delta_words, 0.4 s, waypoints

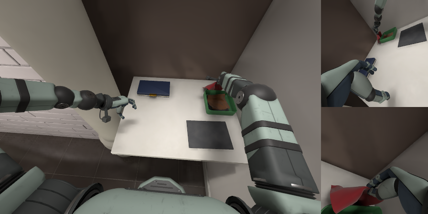R 383 559 602, 5 95 31, 55 -29 78, 0, tips 8 30 105, 19 38 104, 6 43 106, -8 36 47. L -155 497 324, 19 98 -5, -65 9 -75, 60, tips 13 -3 104, 20 -76 106, 5 -75 105, -8 -34 56. Base. Head 5 54. Camera 672, 0 81 58, 100 0 0

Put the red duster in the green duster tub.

R right 16 down 43 near 87 tipnear 14 ccw 3 tipleft 14t509534482i494487492m497483489r500500500 L right 0 open 1t500500500i500500500m500500500r500500500 B500500500
